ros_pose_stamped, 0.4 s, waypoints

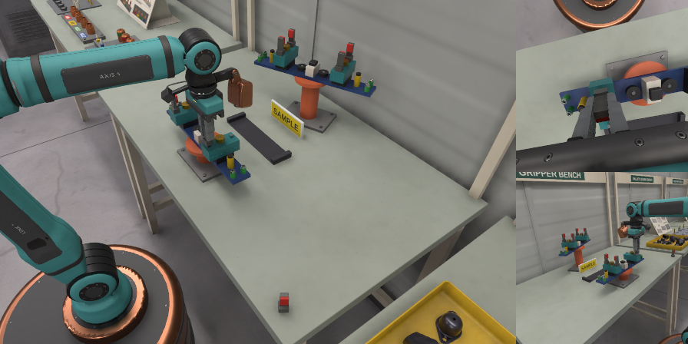R 457 -13 179, 0 0 -100, -16 99 0, 17. Base. Camera 221 -806 787, 32 67 -67, 90 -44 0
pose: {position: {x: 0.4575, y: -0.0129, z: 0.1786}, orientation: {x: 0.080, y: -0.997, z: 0.001, w: 0.002}}
gripper: {position: 0.0174}
base: {forward: 0.0000, left: 0.0000, turn_left: 0.000}

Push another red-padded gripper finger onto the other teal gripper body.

pose: {position: {x: 0.4571, y: -0.0125, z: 0.1576}, orientation: {x: 0.080, y: -0.997, z: 0.001, w: 0.002}}
gripper: {position: 0.0004}
